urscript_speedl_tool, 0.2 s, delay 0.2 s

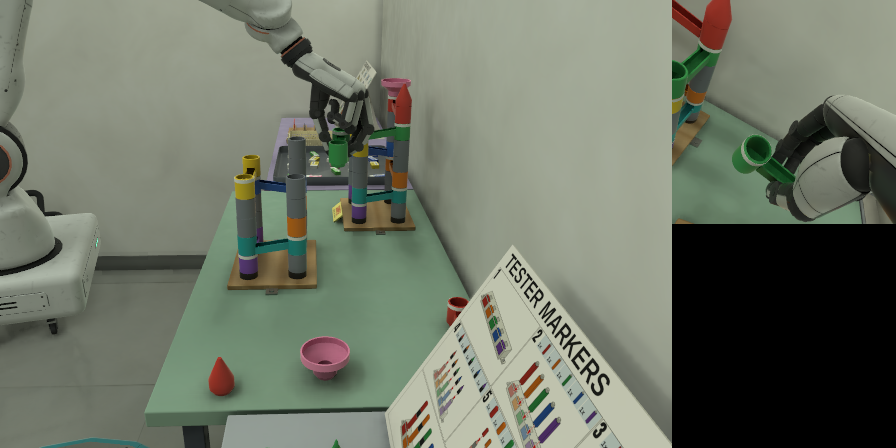R 9 295 1135, 0 100 1, 100 0 -6, 17, tips 22 48 177, 33 86 178, 9 86 178, -14 60 80, -31 59 72. Base. Camera 556, 0 38 92, 100 0 0

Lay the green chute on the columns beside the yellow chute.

speedl(in_tool([-0.100, -0.069, -0.094, 0.00, -0.01, 1.14]), a=5)
rq_move(251)
set_thumb([0.000, 0.000, 0.000])
set_index([0.000, 0.000, 0.000])
set_middle([0.000, 0.000, 0.000])
set_ring([0.000, 0.000, 0.000])
set_little([0.000, 0.000, 0.000])
set_base([0.000, 0.000, 0.00])
